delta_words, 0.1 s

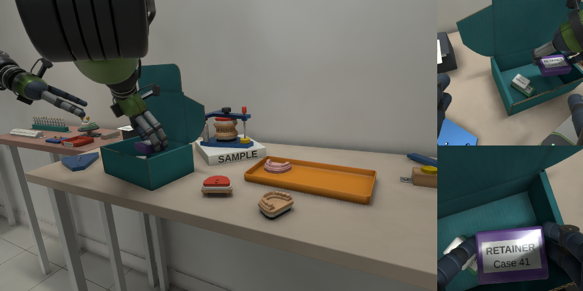R -185 191 706, 33 93 17, 60 -7 -80, 69, tips 0 -43 145, 12 43 147, -12 43 146. L -378 98 740, 75 57 34, 42 0 -91, 126, tips 0 75 145, 12 -74 147, -12 -74 147. Base. Camera 287, -2 29 96, 100 6 0

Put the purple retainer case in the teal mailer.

R right 8 down 51 away 23 tipaway 4 cw 1 tipright 1 close 14t500511499i500490499m500489499 L right 0 tipaway 0
